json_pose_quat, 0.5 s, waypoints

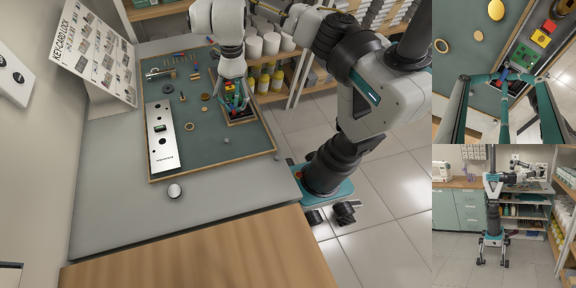R 411 -170 904, 0 10 -100, -100 0 0, 12, tips 0 -15 200, 8 7 198, -8 7 198. Base. Camera 553 309 1466, -7 -53 -84, -97 24 -7
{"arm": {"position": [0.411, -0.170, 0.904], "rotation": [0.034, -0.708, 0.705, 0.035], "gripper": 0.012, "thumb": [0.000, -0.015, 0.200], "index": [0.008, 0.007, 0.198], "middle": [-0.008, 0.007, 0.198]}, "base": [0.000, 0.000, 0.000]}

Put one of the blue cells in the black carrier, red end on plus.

{"arm": {"position": [0.411, -0.170, 0.898], "rotation": [0.007, -0.709, 0.706, 0.007], "gripper": 0.000, "thumb": [0.000, -0.009, 0.198], "index": [0.006, 0.003, 0.197], "middle": [-0.006, 0.003, 0.197]}}
